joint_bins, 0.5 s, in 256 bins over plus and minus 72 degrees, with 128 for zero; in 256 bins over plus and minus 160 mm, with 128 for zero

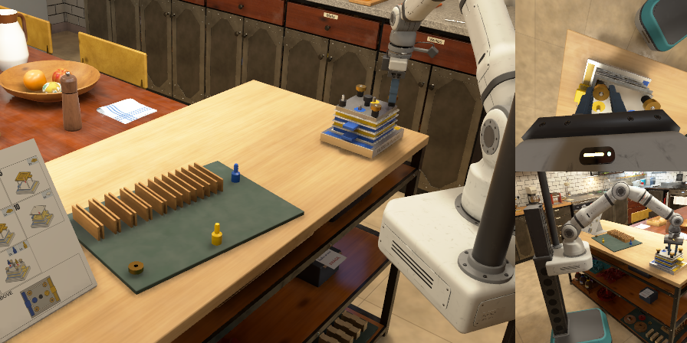R joints 15 50 76 0 54 111, 687 -174 138, -1 0 -100, -80 60 1, 29. Torso joints 550. Base. Camera -692 854 775, 80 -36 -48, -38 -92 5

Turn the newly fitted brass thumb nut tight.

128 128 128 128 128 160 0 128 128 128 128
